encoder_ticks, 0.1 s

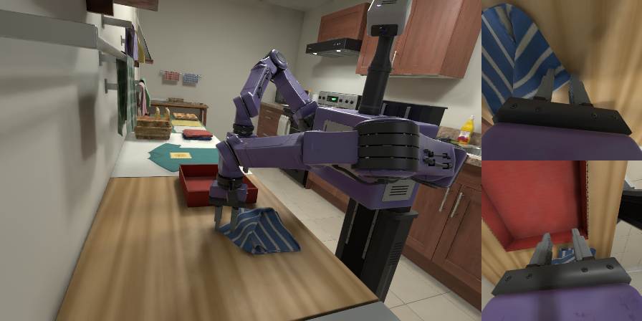R joints 148 28 39 120 -29 -70 -15, 414 -132 113, 0 -1 -100, -100 -1 0, 40. L joints 104 23 67 93 -53 -86 -22, 501 52 14, 0 0 -100, 92 -38 0, 31. Torso joints 647. Base. Camera 690 623 393, -33 -90 -30, -94 31 11
3734,2367,2491,3410,1713,1252,1880,40,3227,2306,2814,3103,1450,1069,1798,31,647,0,0,2048

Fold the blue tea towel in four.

3733,2367,2491,3410,1713,1252,1880,40,3227,2307,2813,3107,1444,1073,1801,31,647,0,0,2048
